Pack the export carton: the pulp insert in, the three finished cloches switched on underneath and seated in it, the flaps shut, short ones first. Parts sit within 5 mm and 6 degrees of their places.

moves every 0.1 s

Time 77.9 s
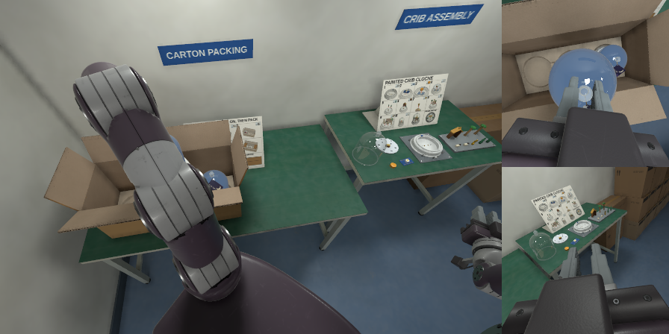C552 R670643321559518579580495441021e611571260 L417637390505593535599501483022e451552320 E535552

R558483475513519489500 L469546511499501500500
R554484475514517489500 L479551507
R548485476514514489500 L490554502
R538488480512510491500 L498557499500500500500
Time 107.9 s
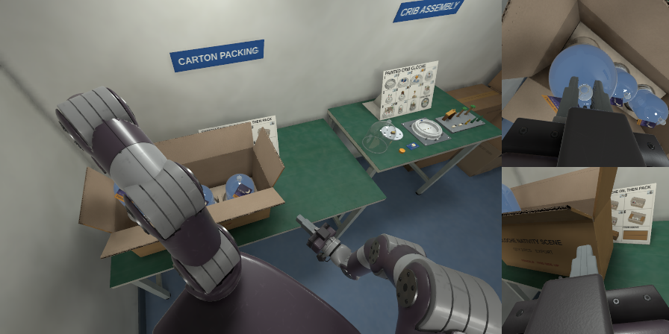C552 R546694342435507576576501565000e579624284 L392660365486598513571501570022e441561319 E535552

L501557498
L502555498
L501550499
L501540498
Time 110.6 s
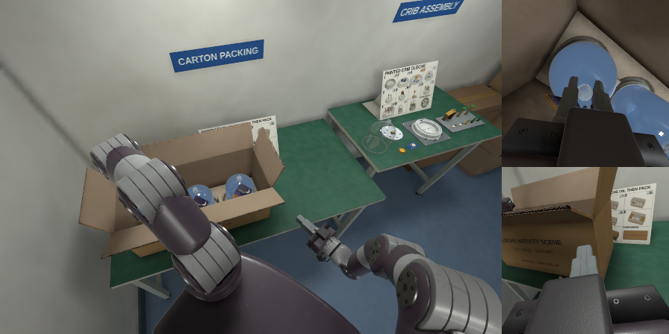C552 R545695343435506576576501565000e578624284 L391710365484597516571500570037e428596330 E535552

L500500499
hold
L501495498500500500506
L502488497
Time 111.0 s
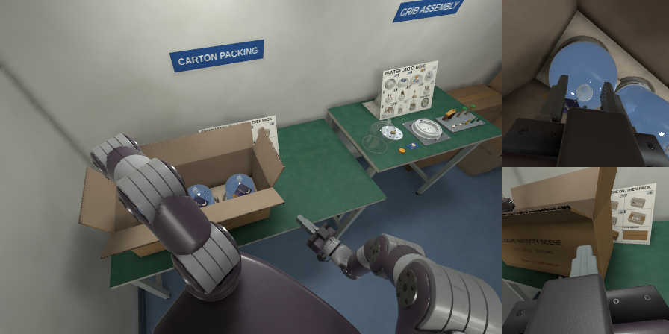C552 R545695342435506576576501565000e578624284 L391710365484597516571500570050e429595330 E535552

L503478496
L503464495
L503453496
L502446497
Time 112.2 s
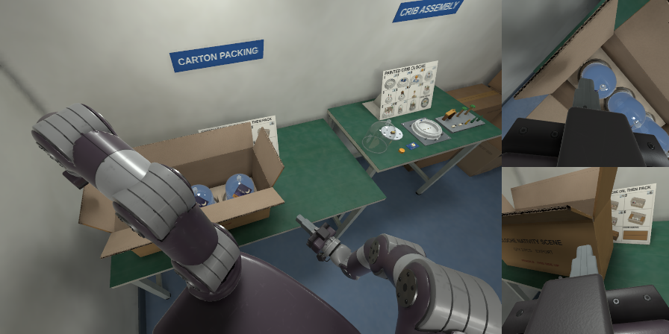C552 R545694343435506576576501565000e578624284 L368659354475595517556500583000e431564313 E535552

L447499480502489503500
L452508482500491502500
L464520486500494502500
L480532492500497502500
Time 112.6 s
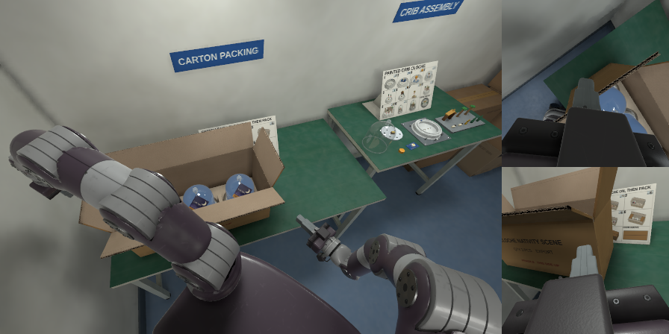C552 R546694343435506576576501565000e579624284 L348663346471594515544500590000e420575311 E535552

L496534497
L509528501500501501500
L521517506500503501500
L532503510500505501500
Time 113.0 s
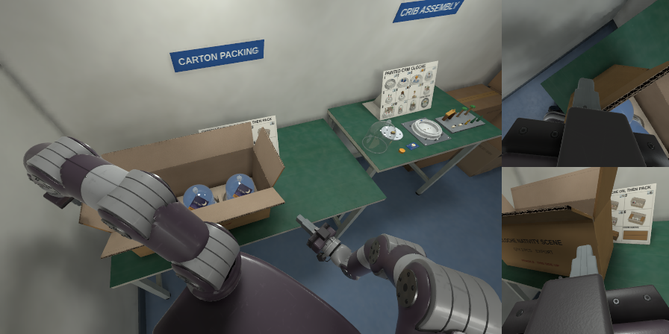C552 R546694343435506576576501565000e579624284 L351675347470594515545500589000e419581313 E535552

L539496512501506500500
L542496512500506500500
L542501512500507499500
L541506513499508498500
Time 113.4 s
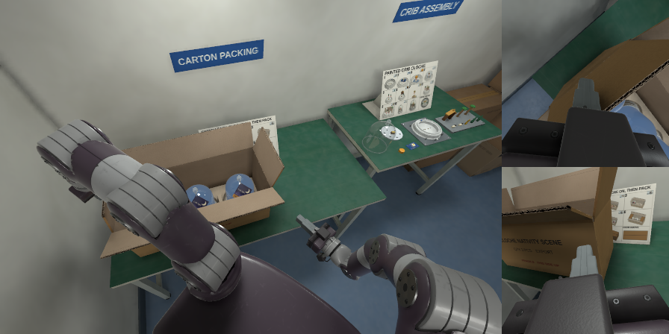C552 R545694343435506576576501565000e578624284 L368675353471594518554500584000e427573315 E535552

L539513512498507497500
L537520511497507496500
L532524509497507495500
L525527507497505495500
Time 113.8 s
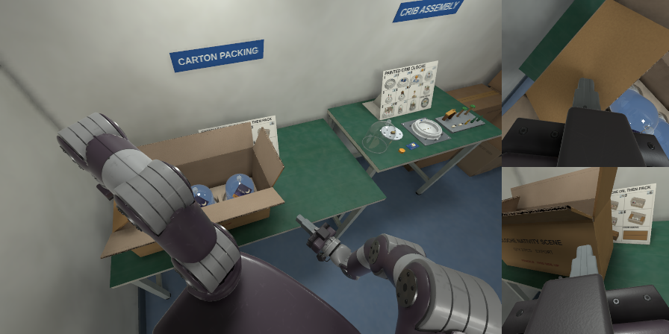C552 R545694343435506576576501565000e578624284 L384683358477596517562501578000e431574321 E535552

L518526505497503496500
L512522502498502497500
L508516500499502497500
L504510500
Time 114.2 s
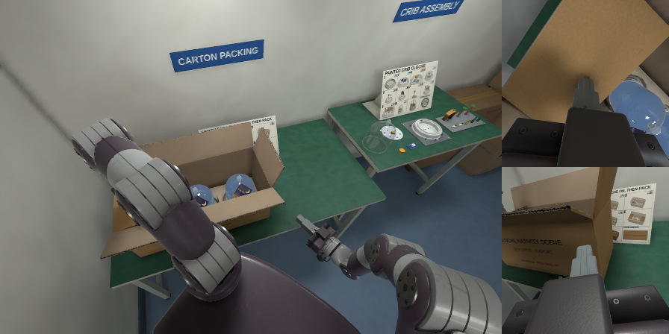C552 R545695342435507576576501565000e578624284 L389694360483598514565500576000e430581325 E535552

L502507499
L501505498500500499500
L500503499
L500502499
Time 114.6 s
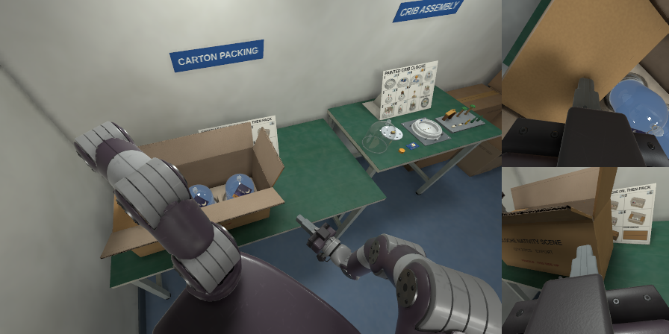C552 R545694343435506576576501565000e578624284 L390696360485598514566500575000e430583326 E535552

L500502499
L500502499499500500500
hold
hold
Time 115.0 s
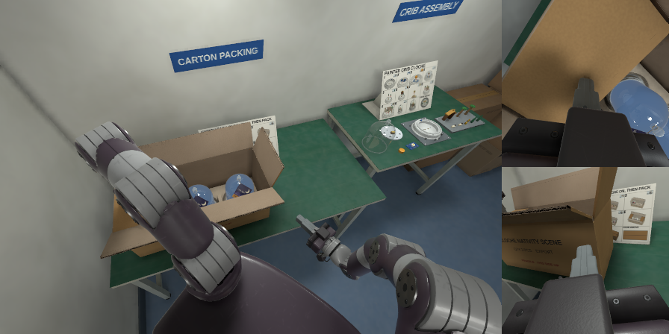C552 R545695343435506576576501565000e578624284 L389696360485598513566500575000e429584326 E535552

hold
L500495499501500501500
L502486500502500502500
L508474503502502502500
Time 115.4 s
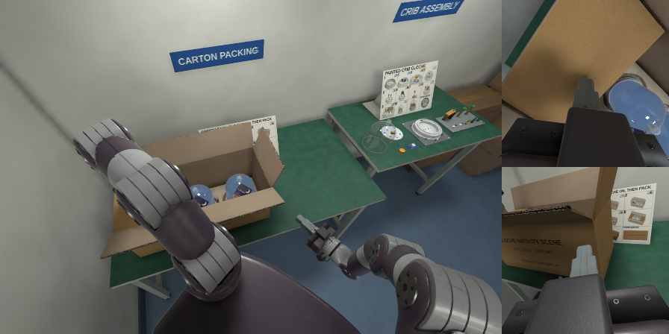C552 R546694342435507576576501565000e579624284 L391693360483597515566500575000e431581325 E535552

L517467506502505502500
L532471513501508501500
L545479520500512499500
L551485524500514499500
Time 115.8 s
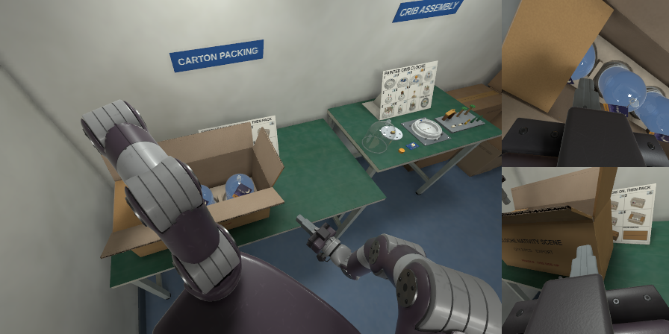C552 R545694343435506576576501565000e578624284 L406682368484597518576500565000e440571326 E535552

L554487526500515498500
L555487526500515498500
L555486525501515499500
L556486523501515499500
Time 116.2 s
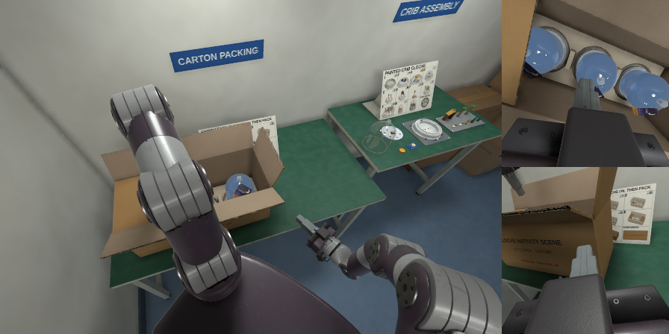C552 R545695343435506576576501565000e578624284 L429676379489597521589500546000e453565329 E535552

L556486522501515498500
L557486521501515498500
L558486520501516499500
L558487518502516499500
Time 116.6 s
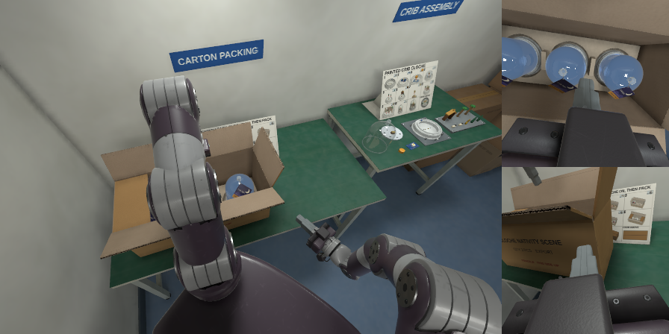C552 R545695343435506576576501565000e578624284 L454671389495597524597499525000e466561332 E535552

L559486516502515499500
L559486514502515499500
L559486513502515499500
L559486512503515499500
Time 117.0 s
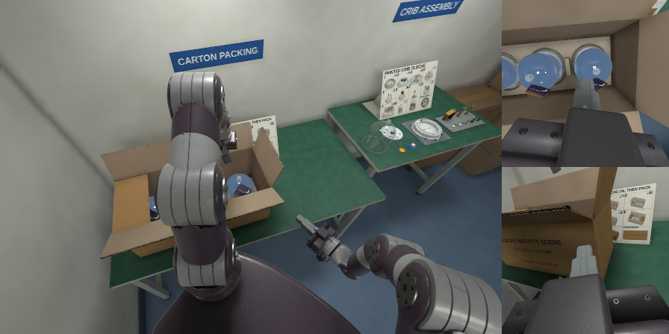C552 R545695342435506576576501565000e578624284 L480665396501596528600499503000e478559332 E535552

L560486511503515499500
L560486510503515499500
L561486510503516500500
L561487511503515500500
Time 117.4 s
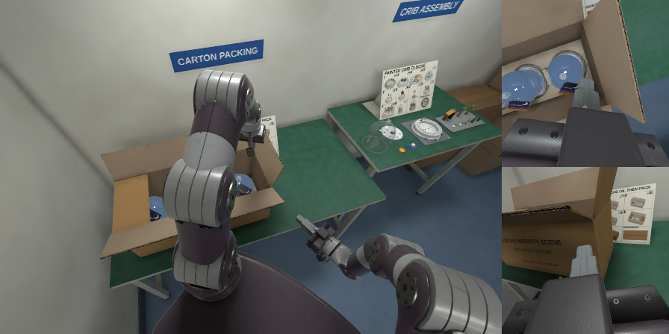C552 R545695343435506576576501565000e578624284 L506659401507595531598500480000e489559332 E535552

L561491512503514499500
L558498514502513499500
L554506514502511499500
L540519511501508499500
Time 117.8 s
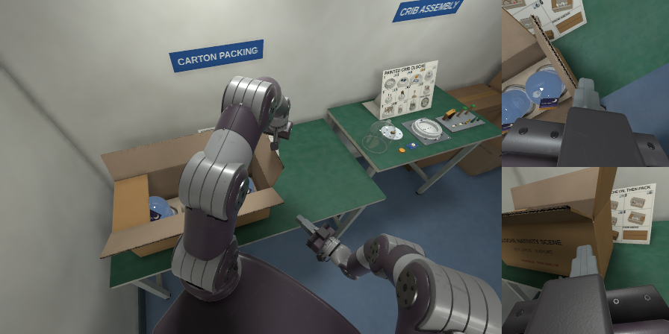C552 R545695342435506576576501565000e577624284 L529661407512594531593500463000e500564336 E535552

L525529506501505499500
L509533501
L495531497501499499500
L480519492500497500500
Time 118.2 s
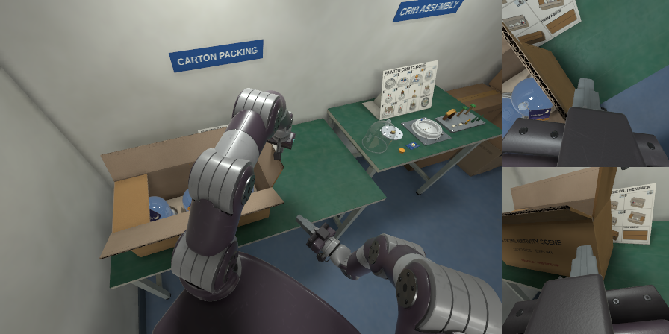C552 R545695342435506576576501565000e577624283 L531675407513594531593500462000e504574341 E535552

L469505488500495500500
L462498485500493500500
L458498484499492500500
L458501485497492501500
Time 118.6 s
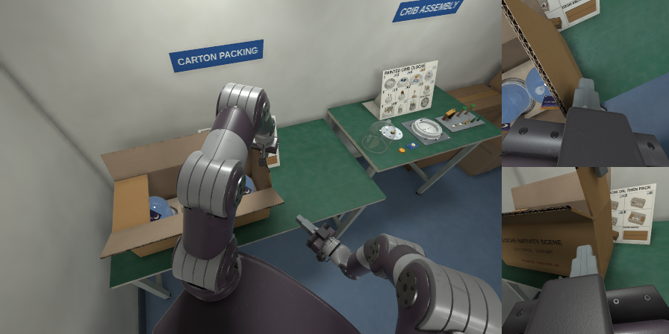C552 R545694342435506576576501565000e578624284 L514675402510594531596499472000e497569339 E535552

L458507486496492502500
L460515486494491502500
L463521487493492502500
L470526489494493502500
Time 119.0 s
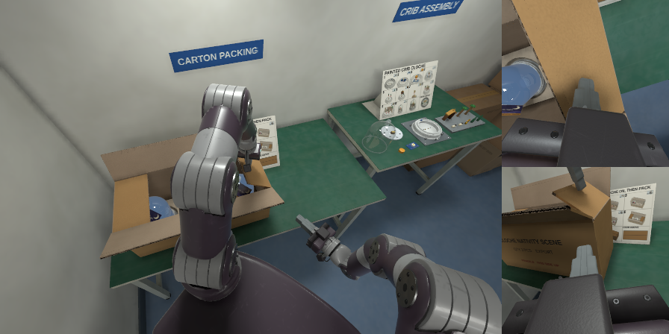C552 R545695342435506576576501565000e578624284 L497683396504597524599500484000e489570340 E535552

L477529490494494502500
L484525493495496501500
L491519495497498501500
L495514497498499501500
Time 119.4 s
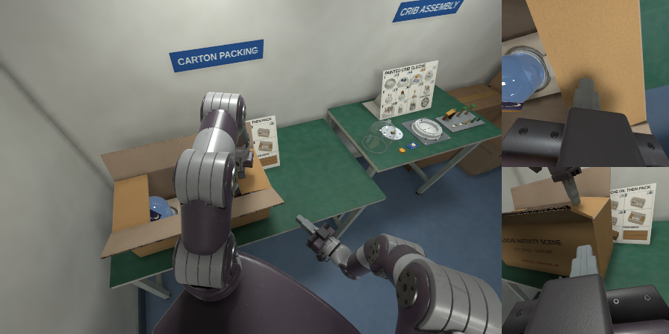C552 R545695342435507576576501565000e578624283 L491693394502598517599500489000e486578345 E535552

L497510497
L499506498
L500504498500500500500
L500502498
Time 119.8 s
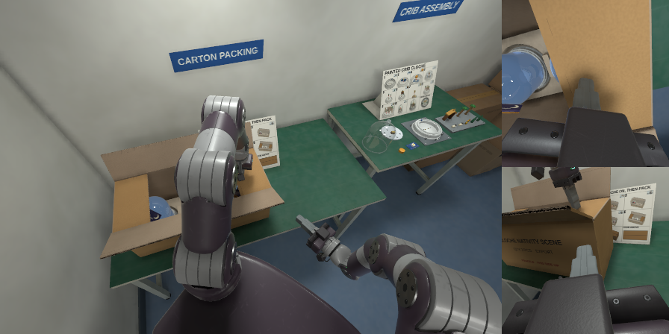C552 R545695342435506576576501565000e578624284 L491697394502599516599500489000e486581347 E535552

L500502499
hold
hold
hold
L500494499
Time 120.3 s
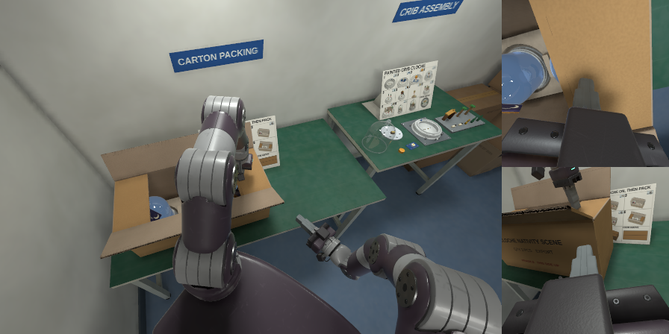C552 R545695343435506576576501565000e578624284 L491697394502599516599500489000e486581348 E535552

L499485499501500500500
R500499499 L493472502504498500500
L484462505505496500500
L469463511504493500500
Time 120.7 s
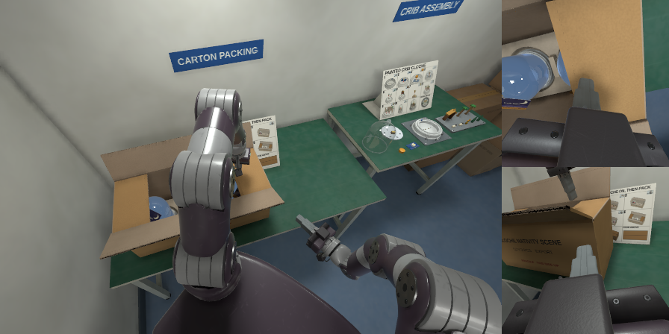C552 R545695342435506576576501565000e578624283 L487686395501598521600500492000e483573342 E535552

L455469517503490501500
L449472520503489501500
L447473521504489501500
L447473521504489501500
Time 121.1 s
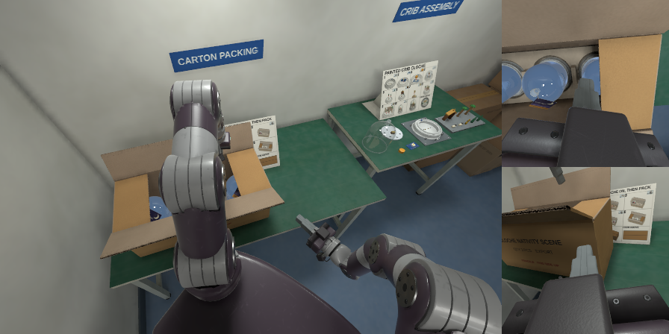C552 R545695343435506576576501565000e578624284 L466673404497597526600501508000e473568340 E535552

L448473520504488501500
L448473520504488501500
R499499498 L448474522504489501500
R493499499 L452480530504491501500
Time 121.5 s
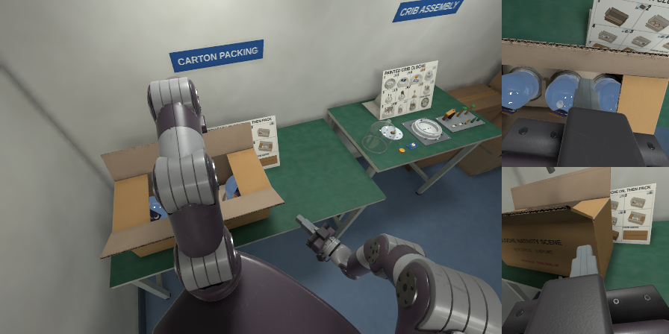C552 R545695343435506576576501565000e578624284 L443662414492595530597500525000e463568341 E535552

R485499501 L459489538503493501500
R472498503 L471503540502496501500
R459498503 L482517537
R451497503500500499500 L491529523
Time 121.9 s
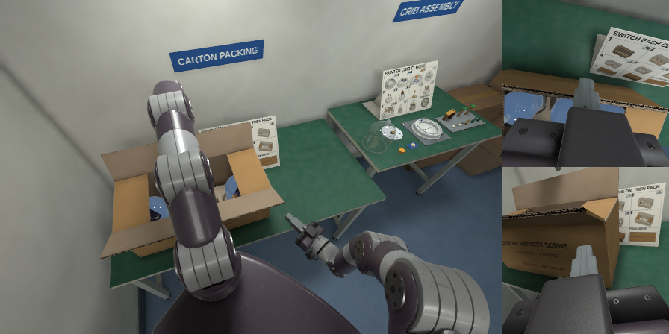C552 R533694344435507576576501565000e568624286 L430663430490594531595500531000e456584351 E535552

R448494503 L498535506
R453488503 L503526490
R462481506500500500500 L508513477
R475475513498501498500 L512502466
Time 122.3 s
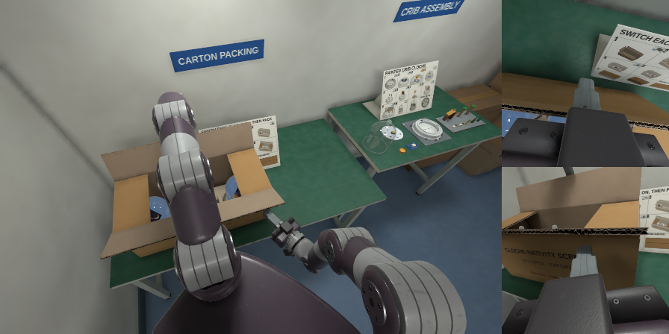C552 R513689347435507576576501565000e552619287 L431675428489594532595500531000e457587351 E535552

R484471520496502497500 L515497458
R487473528495502496500 L515499456
R487477533495502496500 L514503456
R488482535495503495500 L513510458497500499500
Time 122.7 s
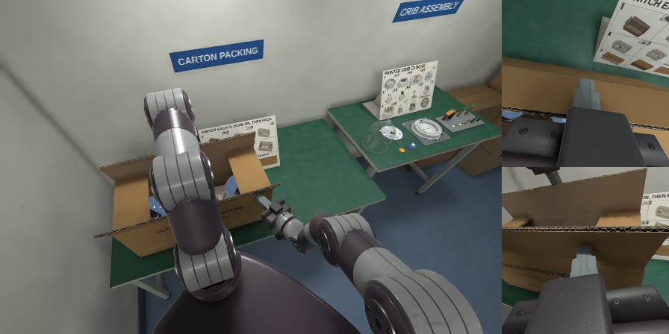C552 R505678359438516577578501562000e546606289 L437675410489594533595500531000e459574343 E535552

R488487537494503494500 L513516459494500498500
R488496538493503495500 L512523463492500497500
R488506538493504495500 L510528469492500497500
R490516534493504494500 L507527478493500498500
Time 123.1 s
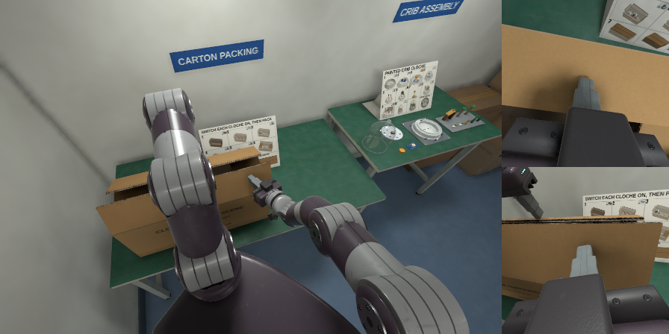C552 R500677377444528578581501558000e542604293 L442685395492597524595500531000e460574341 E535552

R491521530492504494500 L504521486495500499500
R494522521493503495500 L503516492496500499500
R497520512495502496500 L502511495
R499516506497502497500 L501507496
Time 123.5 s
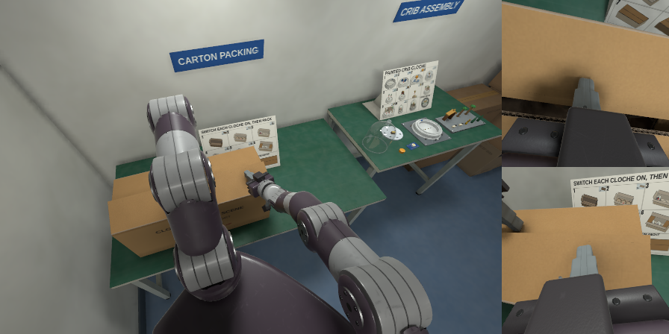C552 R496686387449540577584501555000e539613297 L443693391494598518595500531000e460579343 E535552

R500511502498502498500 L501504498500500500500
R500507499 L500502499
R500505498 L500502499499500500500
R501504499
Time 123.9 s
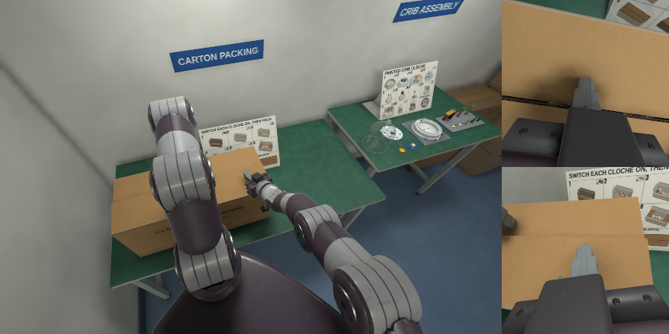C552 R496690389451542577584500554000e537616298 L443695391494598517595501531000e459580344 E535552

R501503499
R500501499
hold
hold
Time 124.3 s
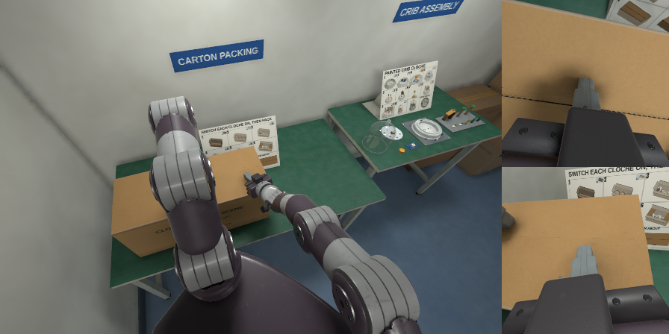C552 R496691389451542577584500553000e537617298 L443695391494598517595501531000e459580344 E535552

hold
R501492499 L500496498
R502483497500501500540 L500488498501500500540
R505473487502503501540 L501474497502500500540
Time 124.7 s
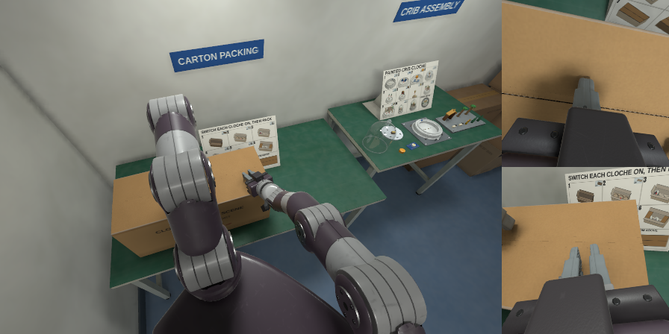C552 R497686387452541577585501552031e538614296 L443691390494598517595500531013e460578342 E535552

R509465475505505502540 L502462494502500501540
R514465462507507503540 L503453490504500501540
R519469453509510504500 L504449488506500502540
R520473453510510505500 L504452488506500502500
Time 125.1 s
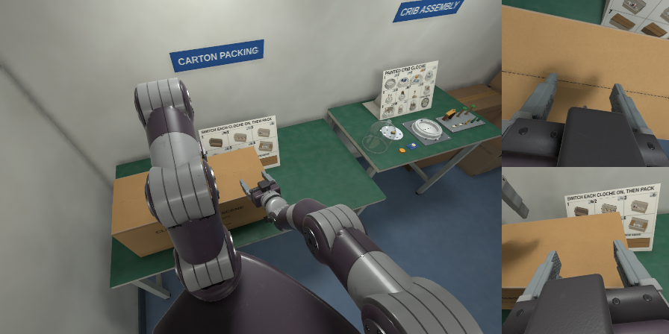C552 R504672371461530587591500541080e538597287 L445671387491596525595500531080e463563333 E535552

R518477459509509504500 L503459490505500501500
R512484471507506503500 L502471494503500501500e507483479
R507490483505504502500 L501483497502500501500e505492487
R503495492 L501492499e502496495
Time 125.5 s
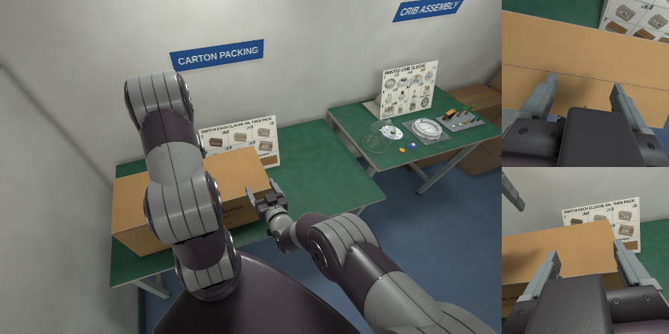C552 R508665360467521592594500534080e538591280 L445660385490595530595500531080e466554323 E535552

R501498497 Le500499500
hold
hold
hold
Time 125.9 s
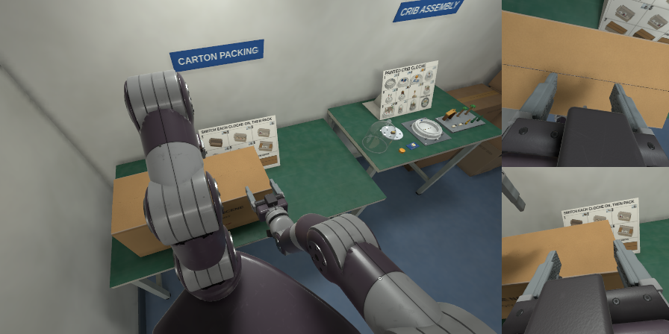C552 R508666359467521592594500534080e538591279 L445660385490595529595500531080e466554323 E535552

hold
hold
L501498499
hold
hold
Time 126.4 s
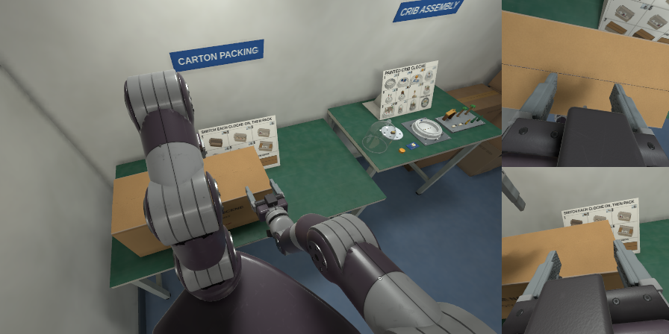C552 R508666359467521592594500534080e538591279 L446660385490595530595500531080e466554323 E535552

hold
hold
hold
hold
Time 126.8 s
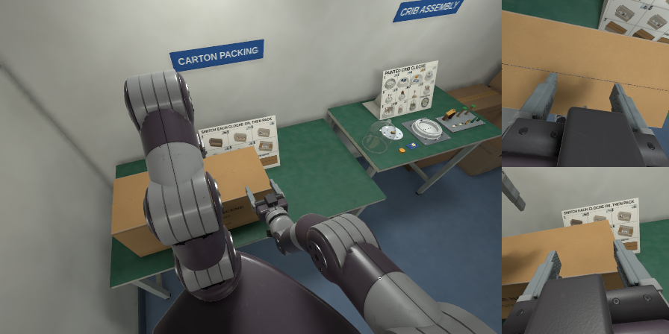C552 R508666359467521592594500534080e538591279 L446660385490595530595500531080e466554323 E535552

hold
hold
hold
hold
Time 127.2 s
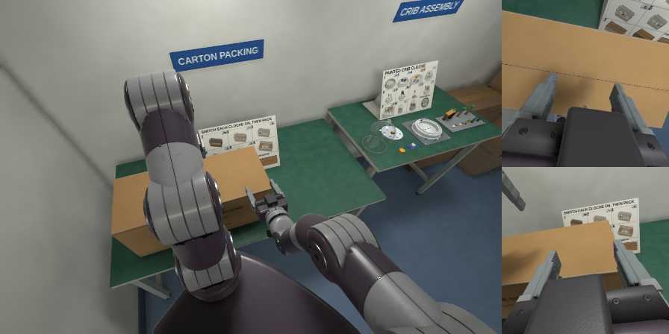C552 R508666359467521592594500534080e538591279 L446660385490595530595500531080e466554323 E535552

done
